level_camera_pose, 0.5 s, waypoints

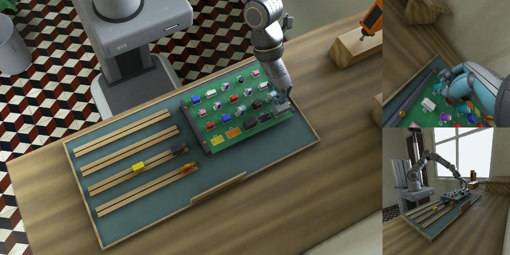R 209 725 393, 0 100 0, 44 0 -90, 12, tips 12 27 104, 20 51 105, 6 52 106. Base. Camera 796, 0 92 38, 100 -1 0
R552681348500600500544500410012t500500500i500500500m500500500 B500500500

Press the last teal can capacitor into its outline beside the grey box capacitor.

R552685349500600500544500410000t503526489i498488495m499486493
